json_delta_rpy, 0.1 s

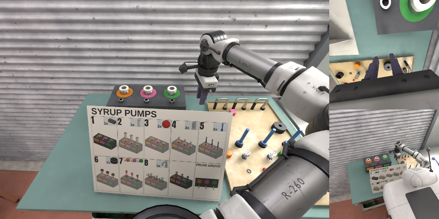R 739 -137 165, 1 0 -100, 99 14 1, 30. Base. Camera 252 2 566, 72 2 -69, 2 -100 0

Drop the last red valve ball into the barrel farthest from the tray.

{"arm": {"position": {"x": -13.0, "y": -19.0, "z": -2.3}, "rotation": {"roll": -0.2, "pitch": 0.1, "yaw": 0.0}}}
